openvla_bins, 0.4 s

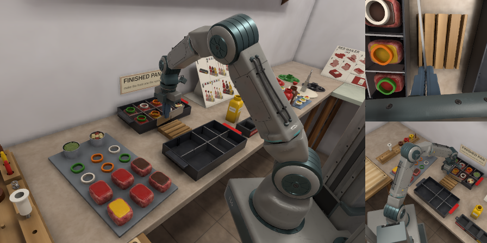R -74 -29 957, -12 84 53, 78 41 -47, 2. Base. Camera 578, 12 -84 -53

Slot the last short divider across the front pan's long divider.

152 134 98 133 79 99 0 128 128 128
